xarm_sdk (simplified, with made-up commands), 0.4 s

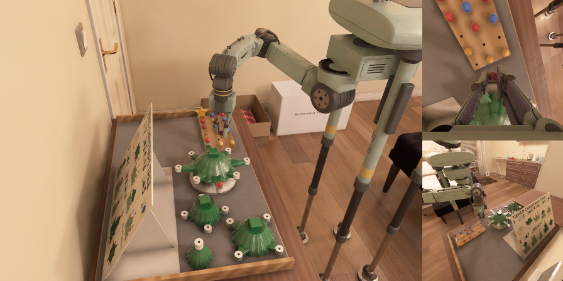R 606 -29 111, 0 -1 -100, -91 41 0, 17. Base. Camera 798 901 756, -13 -80 -59, -99 16 0
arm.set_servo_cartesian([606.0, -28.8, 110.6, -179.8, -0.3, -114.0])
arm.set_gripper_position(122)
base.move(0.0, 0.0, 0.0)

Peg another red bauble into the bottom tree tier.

arm.set_servo_cartesian([568.0, 64.0, 128.3, -180.3, 0.0, -128.1])
arm.set_gripper_position(82)
base.move(-0.2, -0.2, 0.0)
